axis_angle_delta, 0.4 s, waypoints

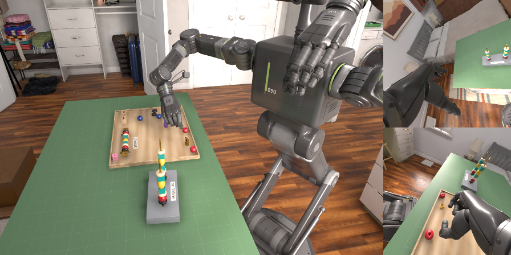R 290 -299 74, -26 16 -95, 54 84 0, 22, tips 16 21 107, 17 73 108, 6 43 74, -10 40 66, -22 39 60. L 361 217 439, 0 0 -100, -100 0 0, 96, tips 15 12 123, 21 -106 124, 4 -106 125, -13 -107 122, -28 -104 102. Base. Camera 887 484 643, -55 -66 -51, -77 64 0

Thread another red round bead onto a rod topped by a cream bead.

right position: -4.8 -3.1 -3.7; rotation: 0.02 -0.01 1.00 3.3; gripper: 2.2; thumb: 0.0 0.0 0.0; index: 0.0 0.0 0.0; middle: 0.0 0.0 0.0; ring: 0.0 0.0 0.0; little: 0.0 0.1 0.0
left position: 0.0 0.0 0.0; rotation: -0.20 -0.98 -0.03 0.1
base: 0.0 0.0 0.0
